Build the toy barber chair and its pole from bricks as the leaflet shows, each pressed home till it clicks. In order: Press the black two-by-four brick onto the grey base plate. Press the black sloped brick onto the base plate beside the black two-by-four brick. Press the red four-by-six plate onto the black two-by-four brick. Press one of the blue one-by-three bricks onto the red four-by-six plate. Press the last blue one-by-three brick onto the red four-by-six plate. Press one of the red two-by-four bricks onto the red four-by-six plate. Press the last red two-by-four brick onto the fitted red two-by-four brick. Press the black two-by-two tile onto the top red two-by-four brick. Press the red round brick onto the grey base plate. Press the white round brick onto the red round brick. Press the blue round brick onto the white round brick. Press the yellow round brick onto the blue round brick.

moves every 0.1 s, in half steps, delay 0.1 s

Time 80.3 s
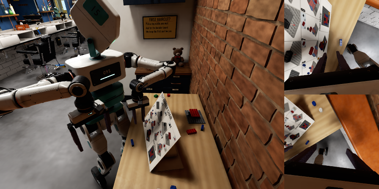C532 R445627363500600500428500431128e370570360 L486670431500600501405500469041e540600482

L454586465498518500500
L454584467498514500500
L461578472498510500500
L472562480
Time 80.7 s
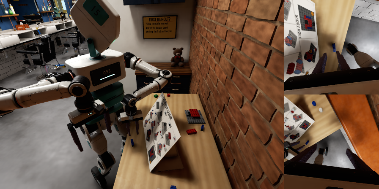C532 R445627363500600500428500431128e370570360 L477687424500600501402500479041e534609474

L486546488
L495528495
L500514500
L500506500
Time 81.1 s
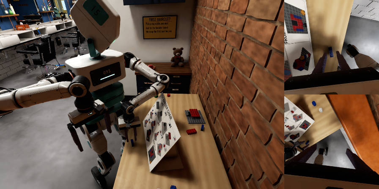C532 R445627363500600500428500431128e370570360 L475696422500600500402500480041e529615471

hold
hold
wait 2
L502512498500498500500
L505522495500496500500
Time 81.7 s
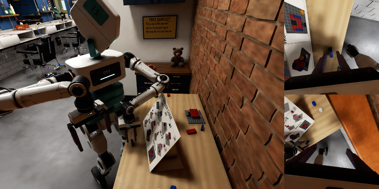C532 R445627363500600500428500431128e370570360 L475696422500600500402500480041e529616471

L504526497500496500500
L502522498
L500512500e500500498
hold
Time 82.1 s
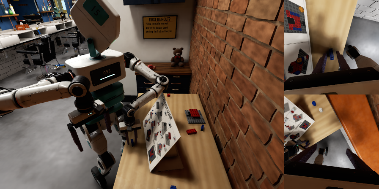C532 R445627363500600500428500431128e370570360 L475701421500600500403500477041e528618472

hold
L500500500
L500500500500500500460
L500500500500500500460
L500500500500500500460
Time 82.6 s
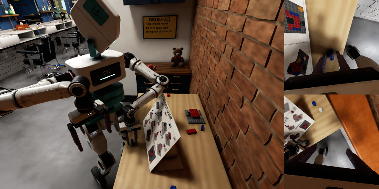C532 R445627363500600500428500431128e370571360 L475701421500600500403500478041e529617471

L500500500500500500469
hold
hold
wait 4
L505480503
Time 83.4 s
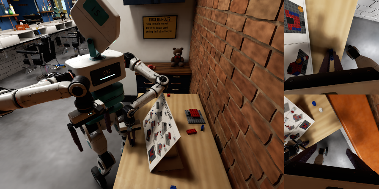C532 R445627363500600500428500431128e370571360 L475701421500600500403500478014e529617471

L514458508
L527434516500496500500
L541420526502492500500
L548412530502488502500
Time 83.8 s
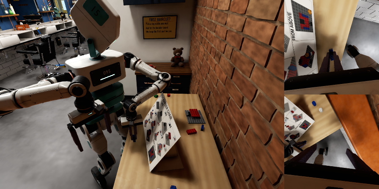C532 R445627363500600500428500431128e370571360 L479690424500600499403500476014e532613474

L552410534502482502500e541446548
L555412535502478500500e537446551
L557412535502478500500e534452557
L557414537502476500500e531452562
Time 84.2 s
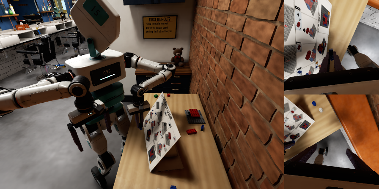C532 R445627363500600500428500431128e370570360 L493668432500600500408499461014e543599488

L559414537500476500500
L559416537500476500500
L561418536502478500500
L561418536502478500500
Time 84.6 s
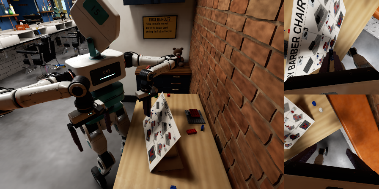C532 R445627363500600500428500431128e370570360 L504652440499600499416499446014e547592500

L563420538502476500500
L568422539502476500500
L570428541502478500500
L577442546502478498500
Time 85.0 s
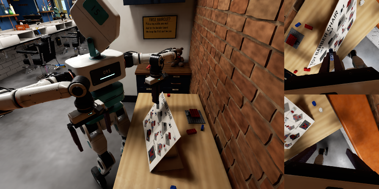C532 R445627363500600500428500431128e370570360 L518634448499600499426499432014e549585513

L585460548502476498500
L590486552500476500500
L592512551500476500500
L590534550502476498500e489516565
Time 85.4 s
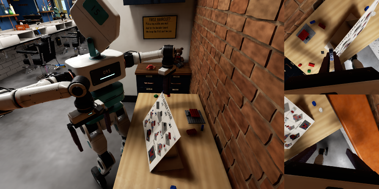C532 R445627363500600500428500431128e370570360 L537628459499600499440499420014e548583528

L585548548502478498500e487514555
L581558547500478498500
L577564548500476498500
L573568546500476498500
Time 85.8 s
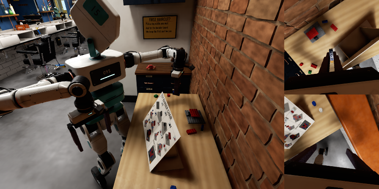C532 R445627363500600500428500431128e370570360 L557641471499600500457500410014e544588544

L570570545500478498500
L570572545500478498500
L569572545500476500500
L567574546500476500500
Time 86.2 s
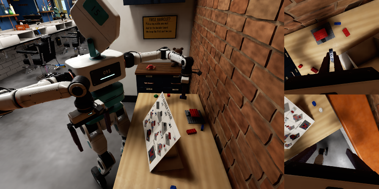C532 R445627363500600500428500431128e370570360 L571655480499600500471500404014e542591549

L567576546502476498500
L566576544502478498500
L564576540500480498500
L559578539500484498500
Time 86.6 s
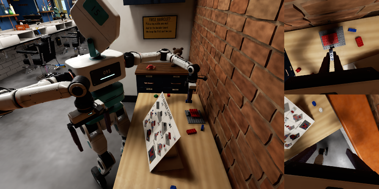C532 R445627363500600500428500431128e370570360 L585671490499600500488500401014e541595550

L553574536500490498500e504512487
L539562526500494498500e506510485
L525544514
L509528505
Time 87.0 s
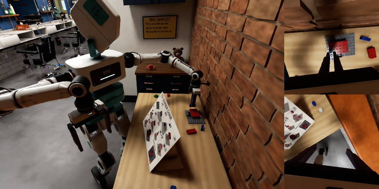C532 R445627363500600500428500431128e370571360 L595686497500600500495500400014e543598547

L502514500
hold
hold
L500500498
hold
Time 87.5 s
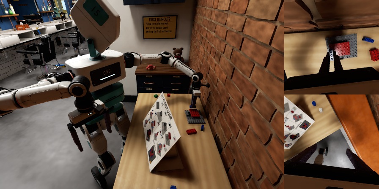C532 R445627363500600500428500431128e370571360 L596689497500600500495500400014e543599546

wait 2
L500512500
L502522500
L502518498
L500510498
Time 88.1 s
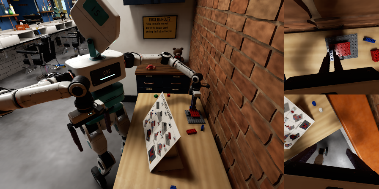C532 R445627363500600500428500431128e370571360 L596691497500600500495500400014e543600545

L498504500
L496504501
L500504502
L505504503
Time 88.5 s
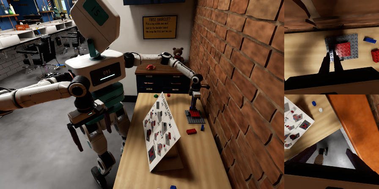C532 R445627363500600500428500431128e370571360 L596692497500600500495500400014e543600545

L502502500
L497504494
L497508496
L498512502
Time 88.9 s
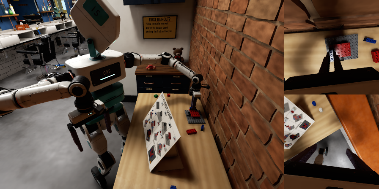C532 R445627363500600500428500431128e370571360 L596692497500600500495500400014e543601544

L499516504
L498520502
hold
L498520502500502500500
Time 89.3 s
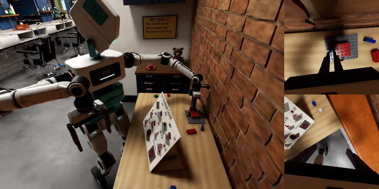C532 R444627363500600500428500431128e370571360 L596692497500600500495500400014e543601544

hold
hold
L500512502
L500504502
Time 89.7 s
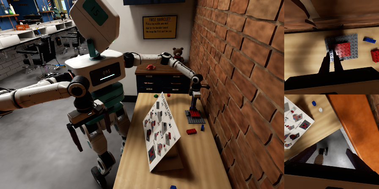C532 R444627363500600500428500431128e370571360 L596692497500600500495500400014e543601544

L500498500
L500492500
L500490500
hold
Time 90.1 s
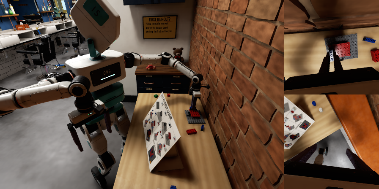C532 R445627363500600500428500431128e370571360 L596691497500600500494500400014e543601545

L500498500
hold
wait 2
L500506502
L498510502
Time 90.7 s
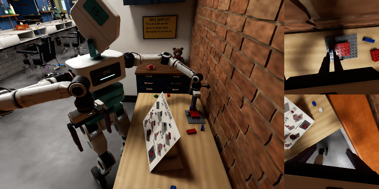C532 R445627363500600500428500431128e370571360 L596691497500600500494500400014e543600545

L498510502
L500506500
L498504500
L496502501
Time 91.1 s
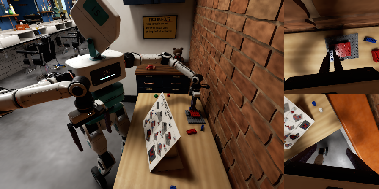C532 R445627363500600500428500431128e370571360 L596693497500600500494500400014e543601545

L496502503
L501502504
L503502504
L507500503
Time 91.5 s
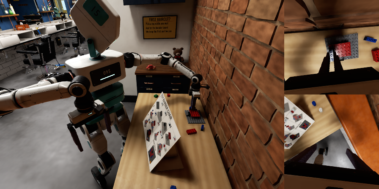C532 R445627363500600500428500431128e370571360 L596693498500600500494500400014e543601545

L508500499
L505500495
L499500492
L497500492
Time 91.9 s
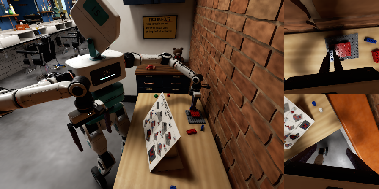C532 R445627363500600500428500431128e370571360 L597693497500600500494500400014e543601544

L493500497
L492500499
L495500505
L499500506
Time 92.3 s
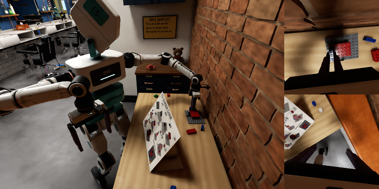C532 R445627363500600500428500431128e370571360 L596693497500600500494500400014e543601545

L503500504
L504500501
L504500499
L504500497
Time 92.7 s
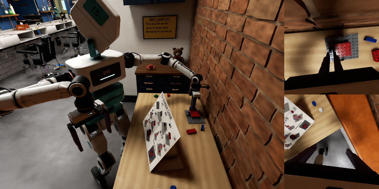C532 R445627363500600500428500431128e370571360 L596693498500600500494500400014e543601545

L502504498
L498510500
L498514500
L498516500
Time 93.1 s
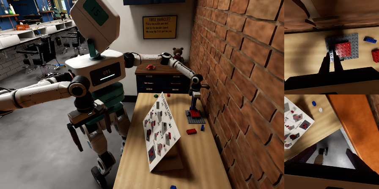C532 R444627363500600500428500431128e370571360 L596693497500600500495500400014e543601545

hold
hold
L498506500
L500500500500500500514
hold
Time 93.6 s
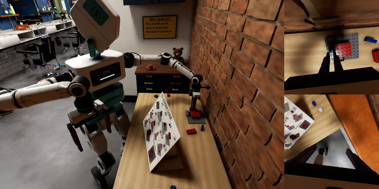C532 R444627363500600500428500431128e370571360 L596693497500600500495500400014e543601544

hold
hold
hold
hold
L500482500
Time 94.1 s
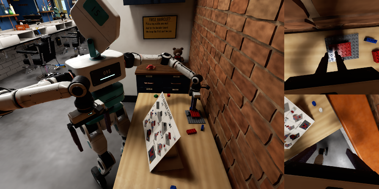C532 R445627363500600500428500431128e370571360 L597693497500600500495500400028e543601545

L500460500
L500438502
L500426502
L500432500e498476511
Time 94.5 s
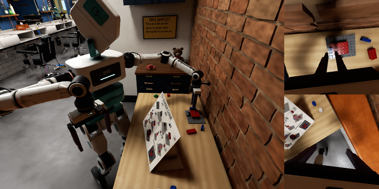C532 R445627363500600500428500431128e370571360 L597683498500600500495500400028e543599547

L500448500
L500472500
hold
hold
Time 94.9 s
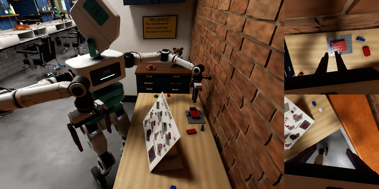C532 R445627363500600500428500431128e370570360 L596674497500600500495500400028e542595549

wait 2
B500500499
B500500489
B500500474
R498500498 B500500464
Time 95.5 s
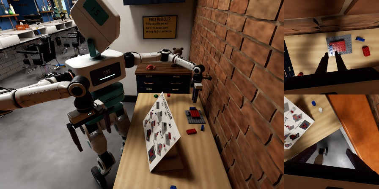C532 R443627363500600500427500432128e369570360 L597674495500600500493500400028e543595547

L499498496 B500500466
L500500498 B500500480
R502500501 L501502504
hold
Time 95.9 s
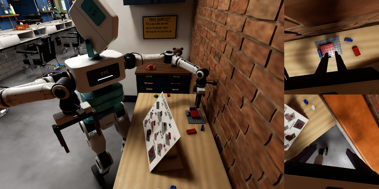C532 R432627361500600500421500439128e357571366 L597674478500600500484500401028e548595535

L501500502
hold
hold
hold
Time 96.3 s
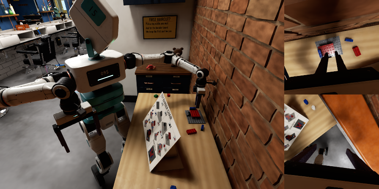C532 R432627361500600500421500439128e358571365 L597674480500600500485500401028e548595536

L504506484500502500540
L507514465500506500540
L511526441500514500540
L513534428500520500540
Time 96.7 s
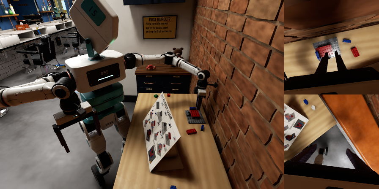C532 R432627361500600500421500439128e358571365 L598676474500600500481500402028e549596532

L513542420500524500540
L513546418500524500527
L510548423499522498500
L506548438499518498500
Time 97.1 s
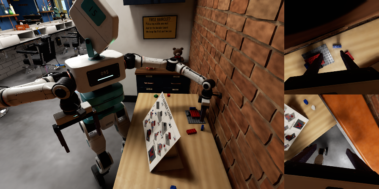C532 R432627361500600500421500439128e358571365 L601686457499600500464499407074e551602513

L504546464499510498500
L502540485499504498500
L501526498
L502512499
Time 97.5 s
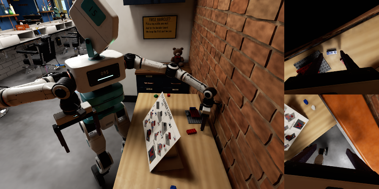C532 R432627361500600500421500439128e358571365 L601695450500600500458500409074e550607501

L500506500
hold
hold
hold
hold
